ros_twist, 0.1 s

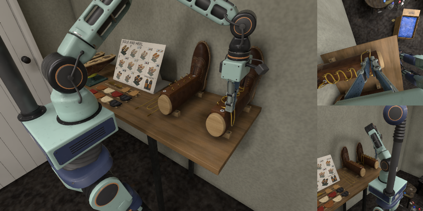R 419 -370 158, 1 0 -100, -100 -1 -1, 6. Base. Camera -147 -558 534, 60 59 -54, 66 -75 -8

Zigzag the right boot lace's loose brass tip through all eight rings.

twist: {linear: {x: 0.001, y: 0.001, z: 0.006}, angular: {x: -0.13, y: 0.01, z: 0.00}}
gripper: {position: 0.000}
cmd_vel: {linear: {x: 0.000, y: 0.000}, angular: {z: 0.00}}
